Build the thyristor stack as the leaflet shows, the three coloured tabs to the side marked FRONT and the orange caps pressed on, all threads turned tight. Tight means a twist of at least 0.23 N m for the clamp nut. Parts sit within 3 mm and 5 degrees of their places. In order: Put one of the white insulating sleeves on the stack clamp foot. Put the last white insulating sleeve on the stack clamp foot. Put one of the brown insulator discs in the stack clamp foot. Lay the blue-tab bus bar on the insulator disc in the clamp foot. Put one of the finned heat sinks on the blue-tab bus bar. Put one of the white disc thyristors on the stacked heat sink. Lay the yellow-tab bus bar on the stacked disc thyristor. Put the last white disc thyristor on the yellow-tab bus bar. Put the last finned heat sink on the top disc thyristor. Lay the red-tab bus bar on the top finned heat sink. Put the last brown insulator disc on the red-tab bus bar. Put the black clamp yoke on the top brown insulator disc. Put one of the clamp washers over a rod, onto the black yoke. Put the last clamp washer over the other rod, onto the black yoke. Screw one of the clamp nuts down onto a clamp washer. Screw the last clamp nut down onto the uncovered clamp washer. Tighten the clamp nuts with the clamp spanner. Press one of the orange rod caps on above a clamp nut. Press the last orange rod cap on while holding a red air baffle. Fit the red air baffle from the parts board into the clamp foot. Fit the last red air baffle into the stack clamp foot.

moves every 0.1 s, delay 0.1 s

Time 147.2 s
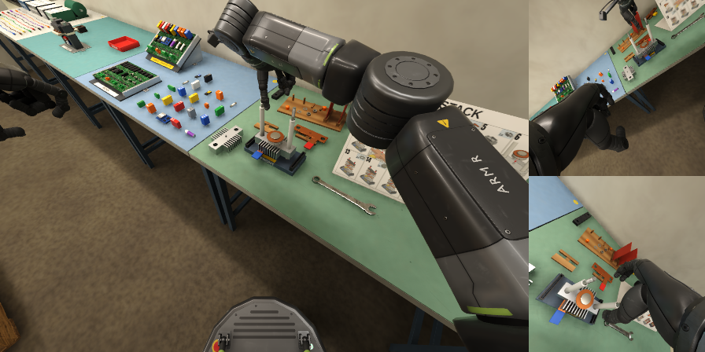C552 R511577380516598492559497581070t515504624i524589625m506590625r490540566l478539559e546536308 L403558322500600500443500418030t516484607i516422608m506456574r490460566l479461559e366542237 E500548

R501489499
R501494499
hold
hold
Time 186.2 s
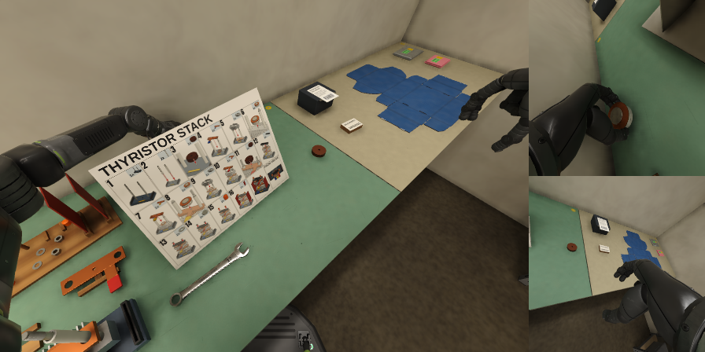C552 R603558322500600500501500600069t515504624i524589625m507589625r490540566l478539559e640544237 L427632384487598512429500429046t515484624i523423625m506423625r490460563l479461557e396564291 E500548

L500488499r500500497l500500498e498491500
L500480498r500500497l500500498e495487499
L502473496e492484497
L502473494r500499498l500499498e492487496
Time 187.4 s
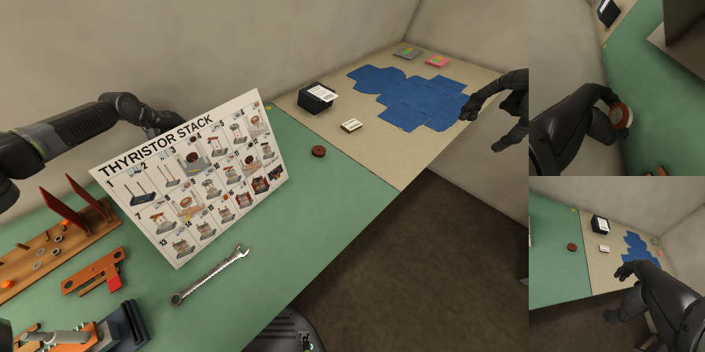C552 R603558322500600500500500600069t515504624i524589625m507589625r490540566l478539559e640544237 L428621383487598512429500429046t515484624i524423625m506424625r490458556l478458551e393557289 E500548

hold
L500488499
L500475499
L500457497
L500447494
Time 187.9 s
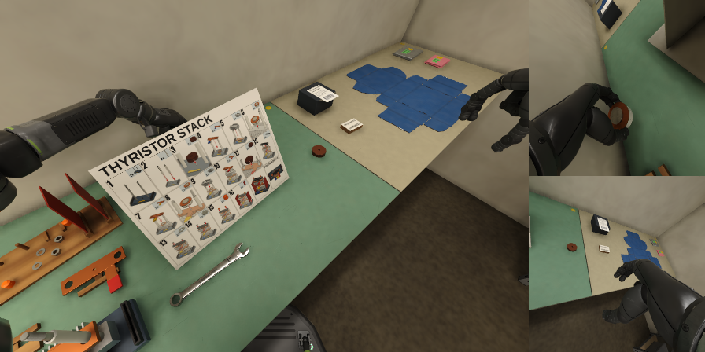C552 R603558322500600500501500600069t515504624i524589625m507589625r490540566l478539559e640544237 L428617382487598512429500429046t515484624i524423625m506424625r490458556l478458551e392556289 E500548

L501440488e489473491
L502441482e487472487
L503443475e485475484
L503449472e485479482
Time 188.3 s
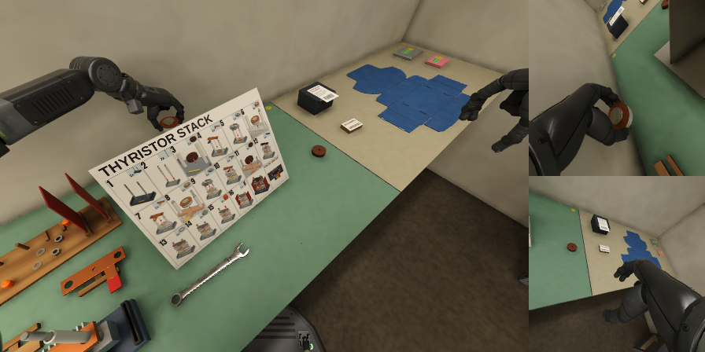C552 R603558322500600500501500600069t515504624i524589625m507589625r490540566l478539559e640544237 L429597379487598512429500429046t515484624i524423625m506424625r490458556l478458551e388547285 E500548

L503457475e488484484
L502467480e492486488
L501477487
L501485491
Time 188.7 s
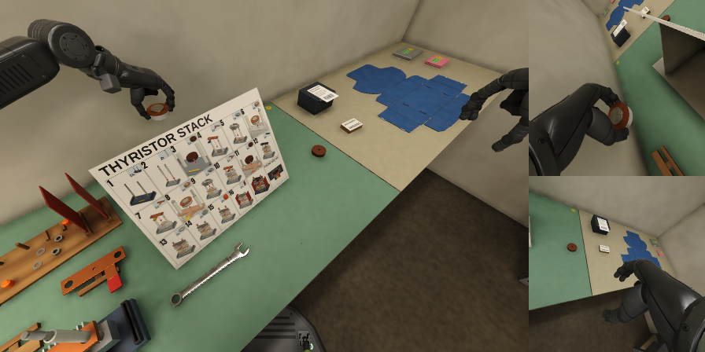C552 R603559323500600500500500600069t515504624i524589625m507589625r490540566l478539559e640544237 L430580370487598513429500429046t515484624i524423625m506424625r490458556l478458551e383539279 E500548

hold
hold
L499498499
hold
hold
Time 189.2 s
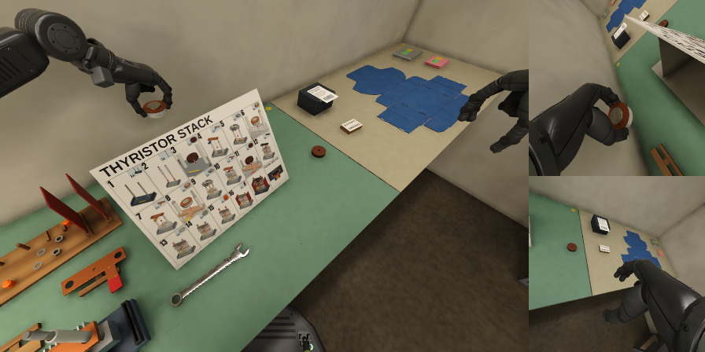C552 R603559323500600500500500600069t515504624i524589625m507589625r490540566l478539559e640545237 L430578368487598512429500429046t515484624i524423625m506424625r490458556l478458551e382539278 E500548

B497501503
Lt502481497r500499499 B490505513
B479509528
B466514543
B456518555
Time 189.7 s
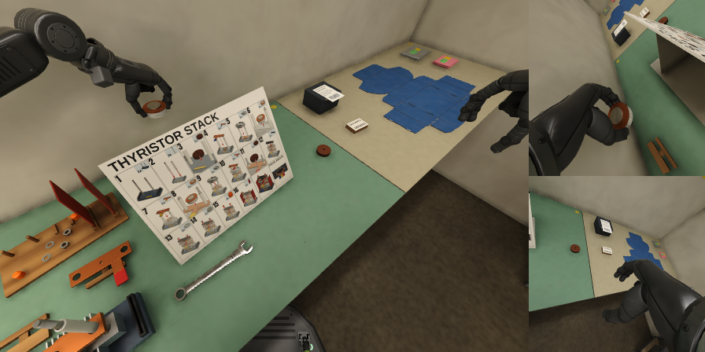C553 R603559322500600500500500600069t515504624i524589625m507589625r490540566l478539559e638544235 L430578367487598512429499429046t516484624i524423625m506424625r490457556l478458551e379539271 E500548

B448521564
B443522571
B439522576
B440522576
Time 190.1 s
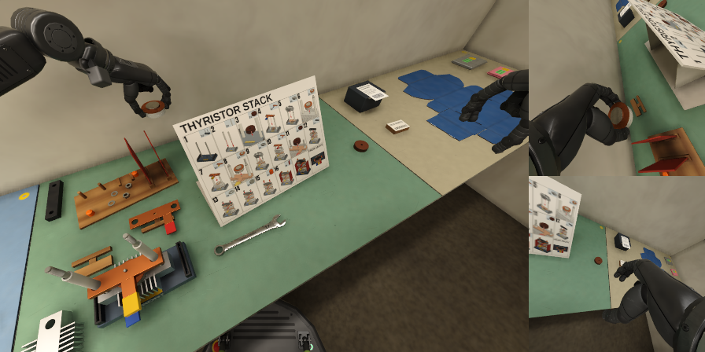C552 R604559322500600500500500600069t515504624i524589625m507589625r490540566l478539559e638545237 L430578367487598512429500429046t516484624i524423625m506424625r490457556l478458551e380539271 E500548

L502498499 B443522573
B447520567
B454518558
B463515547
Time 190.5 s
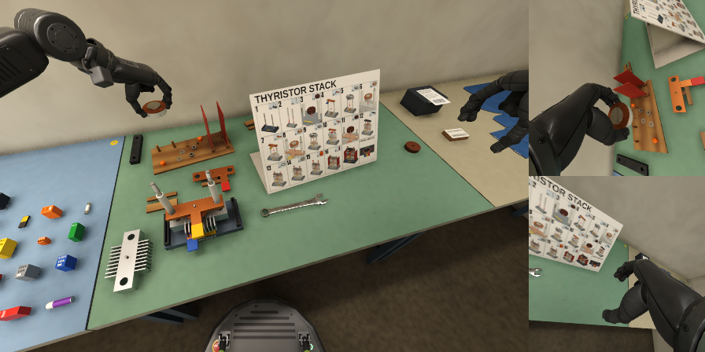C552 R604558323500600500501500600069t515504624i524589625m507589625r490540566l478539559e641545238 L430578368488598512429500429046t516484624i524423625m506424625r490457556l478458550e383539279 E500548

B473511534
B485506519
hold
hold
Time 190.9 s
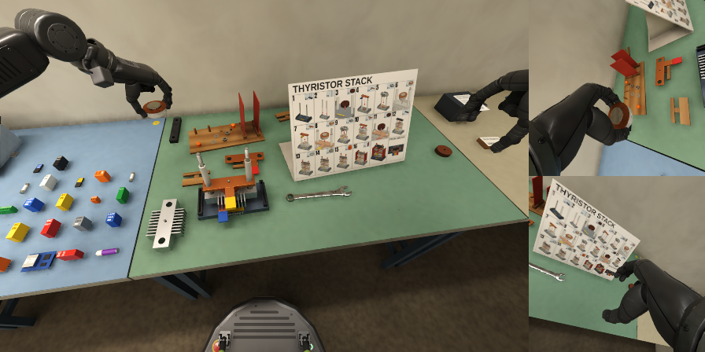C552 R604558323500600501501499600069t515504624i524589625m507589625r490540566l478539559e641545239 L430577369488598513429500429046t516484624i524423625m506424625r490457556l478458550e383539280 E500548

hold
hold
hold
hold
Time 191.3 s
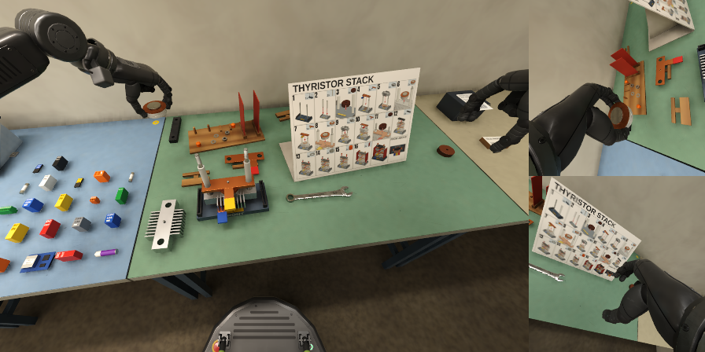C552 R603559322500600500500500600069t515504624i524589625m507589625r490540566l478539559e639544236 L430578368487598512429499429046t516484624i524423625m506424625r490457556l478458550e382539278 E500548

hold
hold
hold
L507497493500496500500
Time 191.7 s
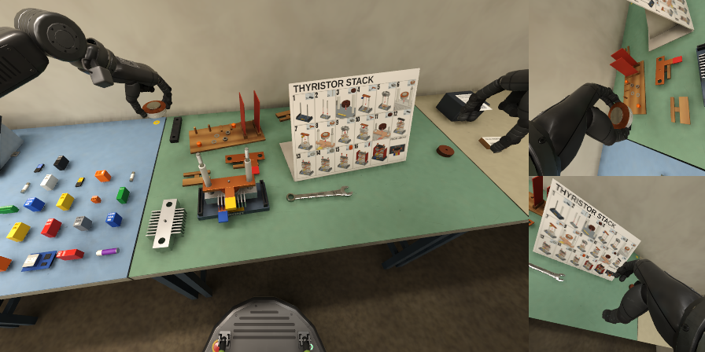C552 R603559323500600500501500600069t515504624i524589625m507589625r490540566l478539559e640545237 L430578368487598512429500429046t516484624i524423625m506424625r490457556l478458550e382539278 E500548

L516495486500491500500t500480497m500509498
L526493479501486499500
L532492475501483499500
L535491472500481499500
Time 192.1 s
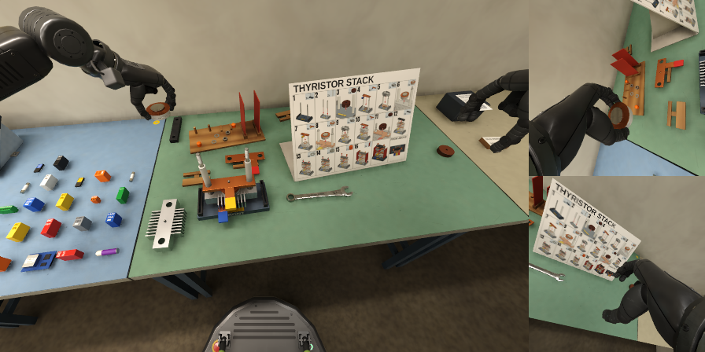C552 R603559323500600500501500600069t515504624i524589625m507589625r490540566l478539559e640545237 L435577364486598511437500423046t516484624i524423625m507424625r490457556l478458550e382538277 E500548

L536491471500480499500
L536491471500480499500
L536492472500480499500e515483513
L535492472500480499500e519481516
